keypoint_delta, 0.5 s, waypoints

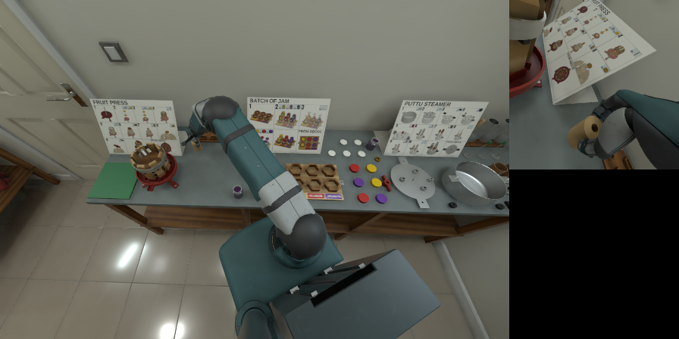R -316 791 663, 0 100 1, -59 -1 80, 36, tips 16 20 124, 21 72 125, 4 70 125. Base. Head -25 58. Camera 891, 0 85 53, 100 0 0

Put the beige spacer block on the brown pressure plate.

R404348429496500516504500483t501519496i500488497m500493498 B500500500 E500500
